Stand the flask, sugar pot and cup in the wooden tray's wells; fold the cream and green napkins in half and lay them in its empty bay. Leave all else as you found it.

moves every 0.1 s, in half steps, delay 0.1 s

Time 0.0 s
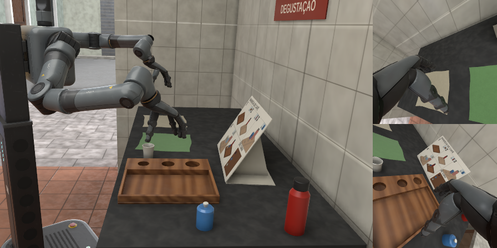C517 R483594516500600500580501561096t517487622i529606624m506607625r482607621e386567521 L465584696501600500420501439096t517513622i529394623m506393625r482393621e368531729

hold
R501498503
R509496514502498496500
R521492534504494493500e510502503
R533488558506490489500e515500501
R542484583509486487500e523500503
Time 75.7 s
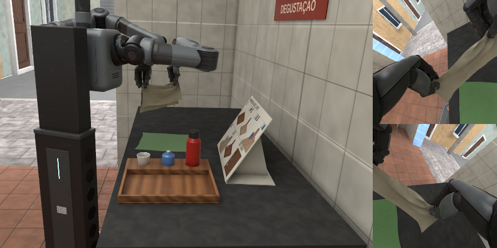C517 R482579699500600500431499572000t516535623i524548624m506547625r487548621e520537596 L448579665501600500553500415000t517460621i524446624m506448623r487451621e389501683

hold
hold
hold
hold
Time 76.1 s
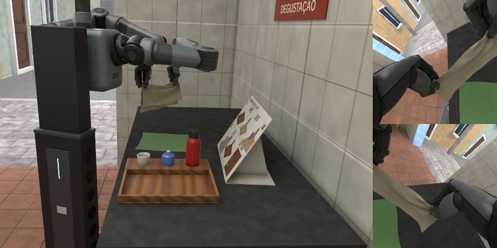C517 R482579699500600500431500572000t516535623i524548624m506547625r487548621e520537596 L448579665501600500553500415000t517460621i524446624m506448623r487451621e389501683

hold
B498500500
B492500500
R499498497 B482500500
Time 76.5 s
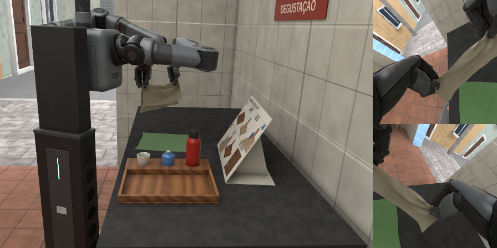C517 R482579699500600500431500572000t516535623i524548624m506547625r487548621e520537596 L448579665501600500553500415000t517460621i524446624m506448623r487451621e389501683

B471500499
B462500499
B453500499
B447500499
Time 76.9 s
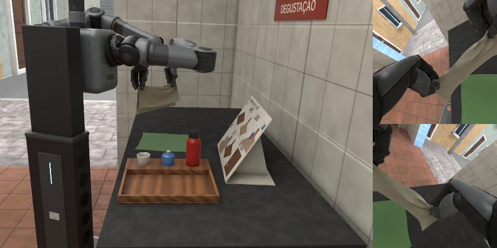C517 R479579685499600500431500572000t516535623i524548624m506547625r487548621e517537585 L444579652501600500553500415000t517460621i524446624m506448623r487451621e386501672

B441500499
B437500499
B433500499
B432500499
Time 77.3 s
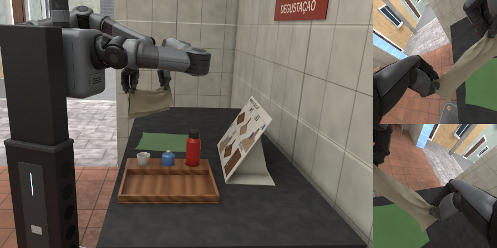C517 R472579660500600500431500572000t516535623i524548624m506547625r487548621e510537560 L437579627501600500553500415000t517460621i524446624m506448623r487451621e379501648

B432500498
B435500498
B438500499
B443500499
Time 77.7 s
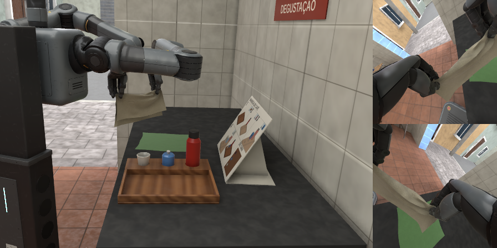C517 R464579631500600500431499573000t516535623i524548624m506547625r487548621e501537532 L429579598501600500552500415000t517460621i524446624m506448623r487451621e372501620

B449500499
B457500499
B466500500
B475500500
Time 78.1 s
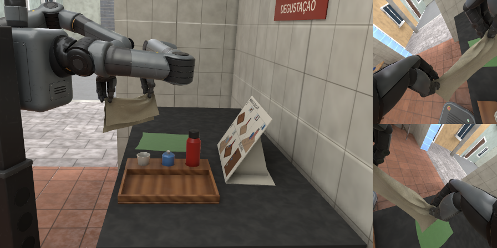C517 R458579610500600501431499573000t516535623i524548624m506547625r487548621e495537510 L423579577501600501552500415000t517460621i524446624m506448623r487451621e365501598

B486500500
B495500498
B498500492
B496500480
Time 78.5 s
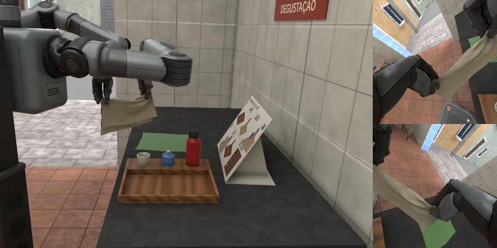C517 R457579605500600500432500573000t516535623i524548624m506547625r487548621e493537502 L422579572501600500551500414000t517460621i524446624m506448623r487451621e364501591

B492500466
R500496491 B489501454
R501496489 L501496489502500501500 B486501444
B484501437
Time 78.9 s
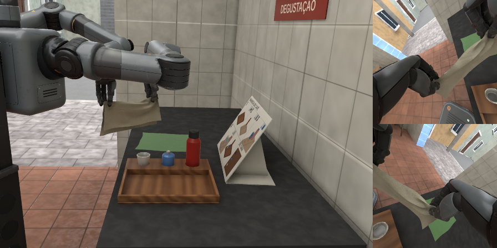C517 R468579588500600500442500581000t516535623i524548624m506547624r487548621e490537481 L429579560501600500540500408000t517460621i524446624m506448623r487451621e373501586

R501500498 L501500498 B482501431
B481501426
B481502423
B481502422
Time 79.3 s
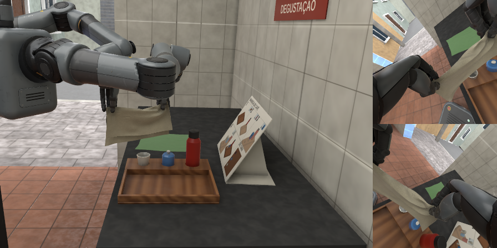C517 R479579560500600500458500591000t516535623i524548624m506547624r487548621e482537455 L436579540500600500522500403000t517460621i524446624m506448623r487451621e384501577

B482502425
B482501430
B484501437
B486501444
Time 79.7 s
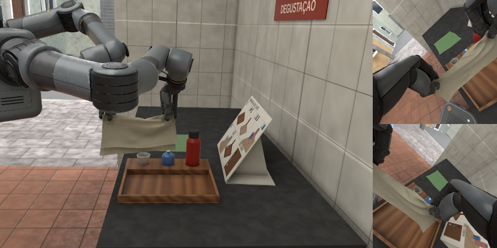C517 R486579524500600501479499598000t517535623i524548624m506547624r487548621e465537421 L439579514500600501500501400000t517460621i524446624m506448623r487451621e397501562

R498500504 B488501452
L501500503 B490501463
B494501475
R500500504 L500500504 B497501488
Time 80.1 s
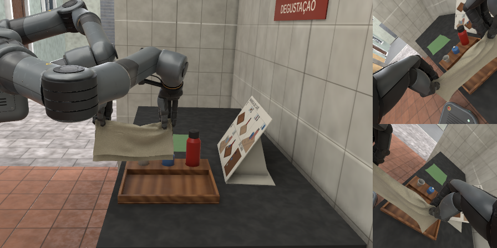C517 R485579503500600501493499600000t517535623i524548624m506547624r487548621e449537402 L437579499501600500487501401000t517460621i524446624m506448623r487451621e403501551

R501502507 L501500507
R501502507
hold
hold
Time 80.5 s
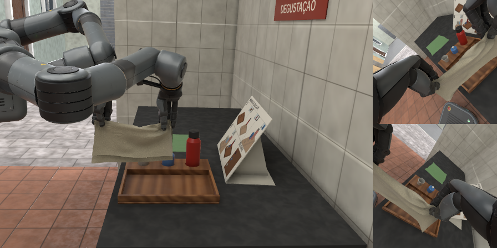C517 R485579502500600500494500600000t517535623i524548624m506547624r487548621e447537400 L438579499501600500486500401000t517460621i524446624m506448623r487451621e404501550

R499498497
hold
hold
B500500500
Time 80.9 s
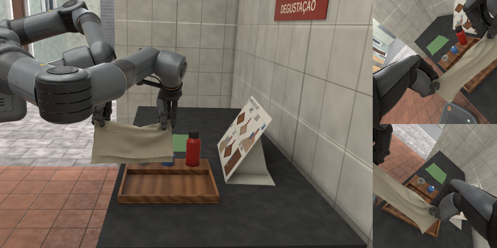C517 R485579502500600501494499600000t517535623i524548624m506547624r487548621e447537400 L437579499501600500485500401000t517460621i524446624m506448623r487451621e404501550

hold
hold
hold
hold
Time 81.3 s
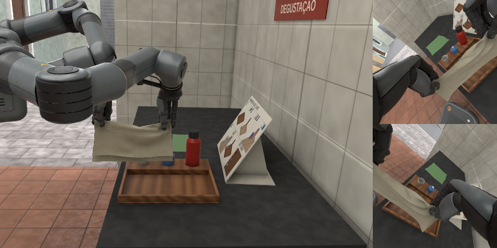C517 R485579502500600500494499600000t517535623i524548624m506547624r487548621e447537400 L437579499501600500485500401000t517460621i524446624m506448623r487451621e404501550

hold
hold
hold
hold
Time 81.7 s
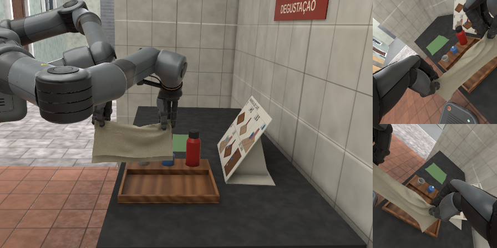C517 R485579502500600500494500600000t517535623i524548624m506547624r487548621e447537400 L437579499501600500485500401000t517460621i524446624m506448623r487451621e404501550

hold
hold
hold
hold
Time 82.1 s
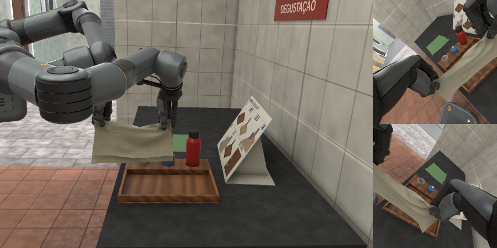C517 R485579502500600500494499600000t517535623i524548624m506547624r487548621e447537400 L437579499501600500485500401000t517460621i524446624m506448623r487451621e404501550

hold
hold
hold
hold
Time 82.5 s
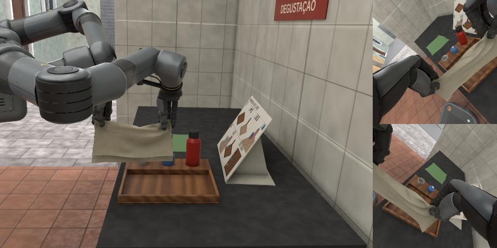C517 R485579502500600500494500600000t517535623i524548624m506547624r487548621e447537400 L437579499501600500485500401000t517460621i524446624m506448623r487451621e404501550

hold
hold
hold
hold
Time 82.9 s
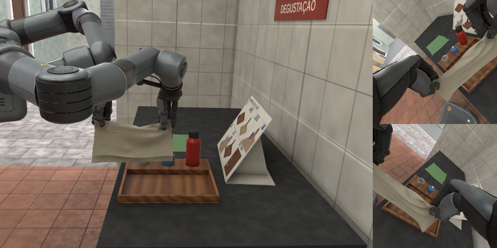C517 R485579502500600500494500600000t517535623i524548624m506547624r487548621e447537400 L437579499501600500485500401000t517460621i524446624m506448623r487451621e404501550

R521516507500504500500 L522516505500504500500e499492488
R545534513500508500500 L546534511500508500500e501496480
R563546517500510500500 L564546516500510500500
R571554519500510500500 L572552518500510500500
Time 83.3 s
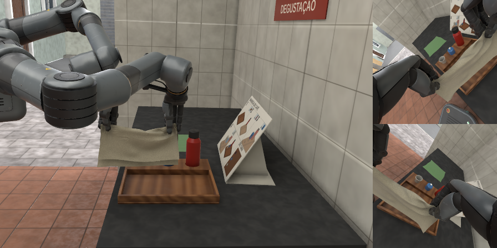C517 R491584503500600500498500600000t517535623i524548624m506547624r487548621e449540402 L444584500501600500482501402000t517460621i524446624m506448623r487451621e404501548

R573554520500508500500 L573554516500510500500
R571554519501508498500 L573554516498510499500e516564495
R569554518501510498500 L570554517499510497500e516582504
R565554518501510498500 L566556517499508497500e512588504
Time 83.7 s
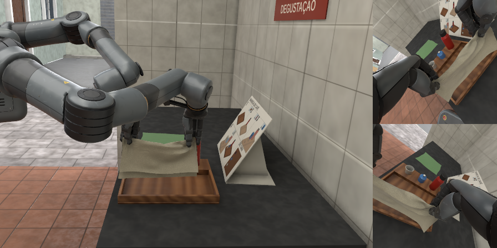C517 R507596507499600501504499600000t517535623i524548624m506547624r487548621e454549411 L460595503500600500475500403000t517460621i524446624m506448623r487451621e407510545

R544558512499510497500 L544562512501510498500e507582504
R519562508499510497500e499514511 L516566508500510500500e501572512
R501558516501508498500e498526517 L499560515e498558521
R493550530 L494552529499502497500e493548530
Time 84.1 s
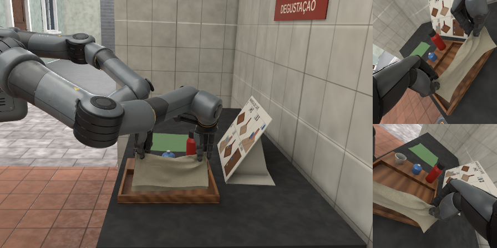C517 R515609510500600500511500599000t517535623i524548624m506547624r487548621e456555419 L468609506499600500468500405000t517460621i524446624m506448623r487451621e408528546

R492544545 L493544544e489546546
R494538554 L494540555e488536548
R494540555 L495540556e488524541
R494538551 L494540551e489516533
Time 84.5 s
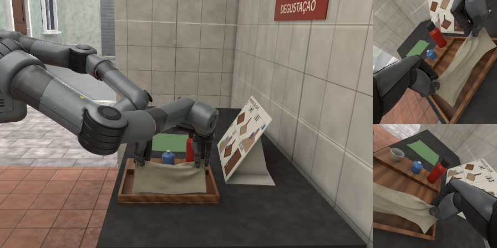C517 R514618520500600501512499599000t517535623i524548624m506547624r487548621e457561426 L467618516501600500468500405000t517460621i524446624m506448623r487451621e407537555

R494542546498500499500 L492542545498500499500
R495542545494500499500 L493542544496500500500
R495540545490500497500 L495540545491500500500
R496542543488500498500 L495542545488500498500
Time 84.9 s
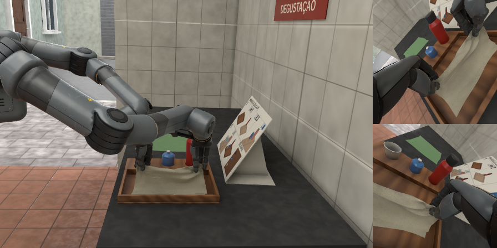C517 R513629531500600496512504599000t517535623i524548624m506547624r487548621e458566440 L466629527501600497468497405000t517460621i524446624m506448623r487451621e403542564

R495540540485500499500 L496540541483500498500
R496538538483500498500 L496540538481500497500
R495534536482500495500 L495538536483500498500
R497530532484500496500 L495532531485500499500
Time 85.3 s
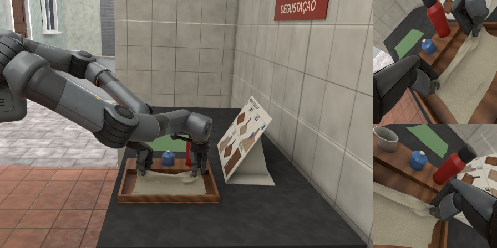C517 R513636538501599486512514598000t517535623i524548624m506547624r487548621e458567451 L465636534502599485468487406000t517460621i524446624m506448623r487451621e400545571

R497518519 L497518519489500499500
R499506506498500499500
hold
hold
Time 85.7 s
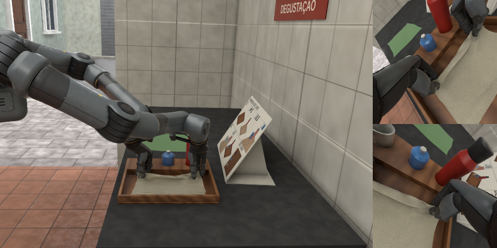C517 R512640542502598480512520597000t517535623i524548624m506547624r487548621e457567459 L465640537502598479467481407000t517460621i524446624m506448623r487451621e397547576

hold
R500500500 L499500502
L500500504
L500500504
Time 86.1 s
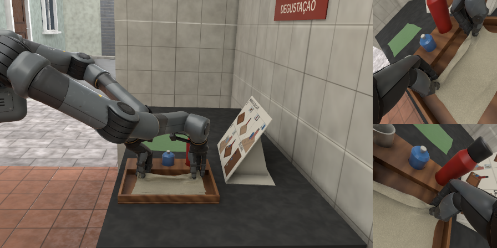C517 R512640541502598480512520597000t517535623i524548624m506547624r487548621e457567459 L465640537502598479467481407000t517460621i524446624m506448623r487451621e397547576

hold
L500500500
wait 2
Rt501513496i499493497m500498498r500501500 Lt501493498i500506498m500501499r500498500
Rt501504498i500503500m500507500r499507500 Lt500501500i500499499m500495500r499492501
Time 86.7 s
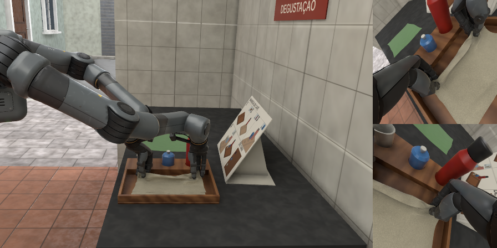C517 R512640541502598480512520597000t517535623i524548624m506547624r487548621e457567459 L465640538502598479467481407000t517460621i524446624m506448623r487451621e397547576

Rt500495500i501514502m500513501r498519502 Lt500510502i501490501m500488501r499488500
Rt500492500i502519501m500517501r499514500 Lt500513502i501487501m500487501r499484501
Rt500491501i502518500m500511500r499508499 Lt500512502m500490501r499490500
Rt500495501i501510499m500509500r500505499 Lr499493500
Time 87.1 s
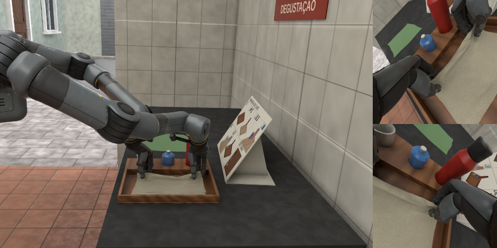C517 R512640541502598480512520597015t517530623i525561625m506561625r486563622e457567459 L465640537502598479467481407017t517469623i525436625m506436624r486437621e397547576

hold
Rm500503500
Ri500499500 L500500500
hold
R500490500t500498500i500501500m500502500r500502500 L500490500t500502500i500498500m500498500r500497500
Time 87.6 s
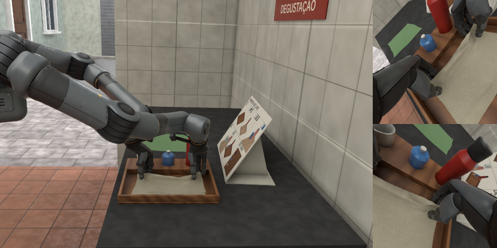C517 R512640541502598480512519597024t517526624i525567625m506567625r486567621e457567459 L465640537502598479467481407024t517474624i525433625m506433625r486433621e397547576

R500472500i500502500 L500470500r500496500
R501456498503500499500t500495500i500505500m500504500r500505500 L500452500506500501500t500505500i500496500m500495500r500495500
R498448499511500501500t500493500i501507500m500507500r499507500 L499442497515500501500t500507500i501494500m500493500r499494500
R498444495520500504500t500496500i500504500m500504500r500504500 L500434496523500503500t500504500i500496500m500496500r500497500
